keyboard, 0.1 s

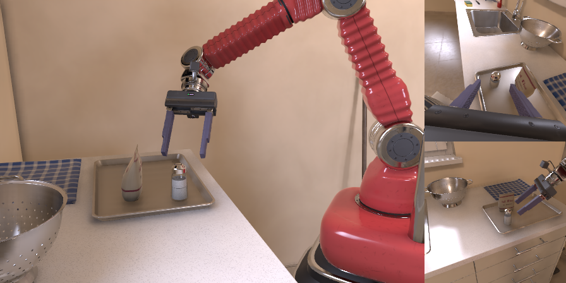R -70 269 879, -11 71 -69, -99 -1 15, 84. Camera 376, 0 27 96, 100 0 0

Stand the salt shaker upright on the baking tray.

> d1 r15 w7
